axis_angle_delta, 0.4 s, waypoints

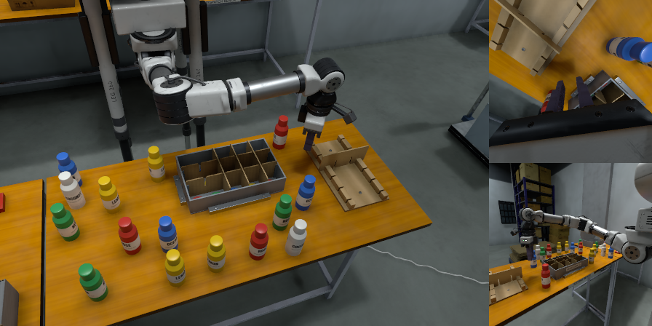R 644 342 123, 0 0 -100, 80 -60 0, 23. Base. Camera 1255 -124 824, -62 28 -73, 34 94 6

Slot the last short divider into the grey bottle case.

position: 1.5 9.3 -0.3; rotation: 0.02 0.00 1.00 25.5
base: 0.0 0.0 0.0
